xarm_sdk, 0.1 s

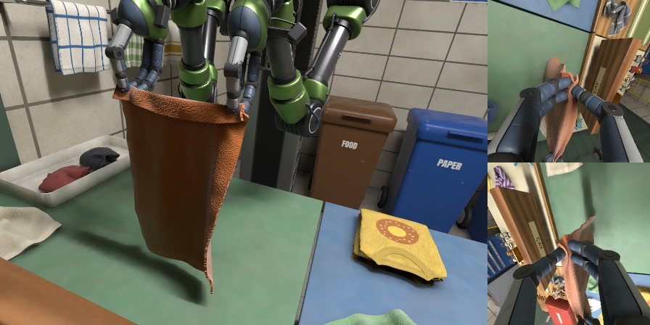R 627 -85 1176, 36 -4 -93, -93 11 -36, 4, tips 0 -13 146, 12 8 147, -12 9 147. L 626 110 1174, 36 4 -93, 93 10 36, 0, tips 0 11 146, 12 -5 147, -12 -8 146. Base. Camera 1011 264 1273, -86 -29 -43, -36 93 8
right.set_servo_cartesian([627.5, -84.9, 1176.0, -158.9, 0.0, -96.8])
right.set_gripper_position(26)
right.move_thumb(0.0, -12.5, 146.1)
right.move_index(11.5, 7.6, 146.6)
right.move_middle(-11.5, 9.4, 146.8)
left.set_servo_cartesian([626.1, 109.7, 1174.3, 158.7, 0.0, 96.3])
left.set_gripper_position(1)
left.move_thumb(0.0, 10.7, 145.5)
left.move_index(11.5, -5.2, 146.6)
left.move_middle(-11.5, -8.0, 146.4)
base.move(0.0, 0.0, 0.0)

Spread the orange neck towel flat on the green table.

right.set_servo_cartesian([627.8, -85.7, 1188.2, -158.0, 0.1, -97.1])
right.set_gripper_position(0)
right.move_thumb(0.0, 0.9, 140.2)
right.move_index(11.5, -1.4, 143.1)
right.move_middle(-11.5, -1.4, 142.6)
left.set_servo_cartesian([626.6, 111.0, 1186.6, 158.2, -0.2, 96.8])
left.set_gripper_position(0)
left.move_thumb(0.0, -0.2, 141.0)
left.move_index(11.5, 4.0, 142.6)
left.move_middle(-11.5, 0.0, 143.1)
base.move(0.2, 0.0, 0.0)
